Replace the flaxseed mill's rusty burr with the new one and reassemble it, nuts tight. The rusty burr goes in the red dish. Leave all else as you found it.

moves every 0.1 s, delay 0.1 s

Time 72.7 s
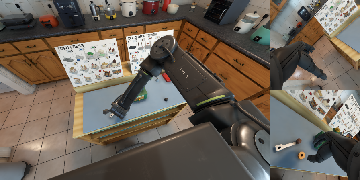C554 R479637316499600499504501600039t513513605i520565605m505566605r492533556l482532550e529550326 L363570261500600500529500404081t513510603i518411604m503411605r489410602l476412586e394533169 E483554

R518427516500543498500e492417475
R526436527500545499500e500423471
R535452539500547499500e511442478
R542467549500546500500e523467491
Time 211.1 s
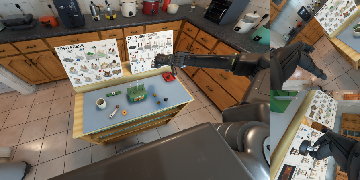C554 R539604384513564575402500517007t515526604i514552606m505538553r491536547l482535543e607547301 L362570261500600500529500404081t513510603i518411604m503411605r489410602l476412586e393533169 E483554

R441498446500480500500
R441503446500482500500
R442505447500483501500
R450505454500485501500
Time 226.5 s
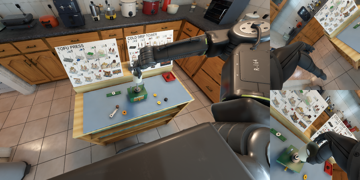C554 R503603354501600500470500595052t513507605i520571605m505572605r492534548l482534544e582536319 L363570261500600500529500404081t513510603i518411604m503411605r489410602l476412586e394532169 E483554

R502532499501500500500e495515505
R502537499e492517506
R501541499e492519506
R501541499500500500500
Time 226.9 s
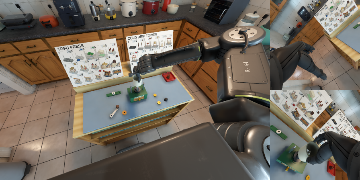C554 R503613354501600500470500595052t513507605i520571605m505572605r492534548l482534544e580541320 L363570261500600500529500404081t513510603i518411604m503411605r489410602l476412586e393532169 E483554

R501538499
R501532499
R501525499
R501518499
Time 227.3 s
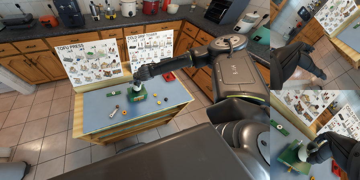C554 R503626354502600500470500595052t513507605i520571605m505572605r492534548l482534544e578548322 L363569261500600500529500404081t513510603i518411604m503411605r489410602l476412586e394532169 E483554

R501510499
hold
hold
hold
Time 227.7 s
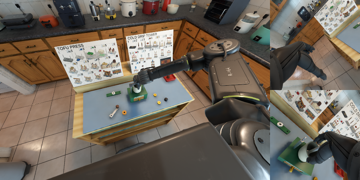C554 R503630354501600500470500595052t513507605i520571605m505572605r492534548l482534544e577551323 L363569261500600500529500404081t513510603i518411604m503411605r489410602l476412586e393532169 E483554

R501500499t501510500i499495500m500495500
Rt500499500i500499500m500499500
Ri500501500m500501500
Rt500499500i500502500m500502500
Rt500499500i500502500m500502500
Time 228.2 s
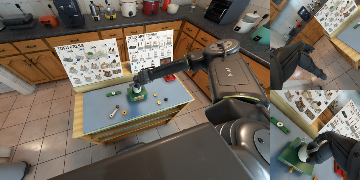C554 R503631354501600500470500595056t513505605i520572605m505573606r492534548l482534544e577551323 L363570261500600500529500404081t513510603i518411604m503411605r489410602l476412586e393532169 E483554

Rt500498500i500503500m500503500
Rt500493500i500507500m500507500r500500503l500499502
Rt500494500m500506500l500498502
Rl500499504
Rr500500504
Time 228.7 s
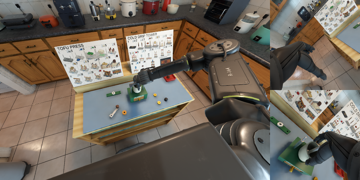C554 R503631354501600500470500595068t512499605i520579605m505580606r492534550l482533545e577551323 L363570261500600500529500404081t513510603i518411604m503411605r489410602l476412586e393532169 E483554

R501492500l500500502
R501481500r500500504l500500501e502486499
R501467499r500500502l500500501
R501458499l500500501
